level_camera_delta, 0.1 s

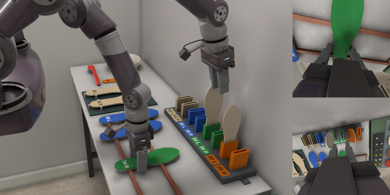R 216 354 762, 23 97 9, 34 1 -94, 28. L -24 578 701, 0 100 0, 34 0 -94, 64. Base. Camera 598, 0 46 89, 100 0 0

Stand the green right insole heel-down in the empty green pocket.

R500500500500500500500 L500500500500500500500 B500500500
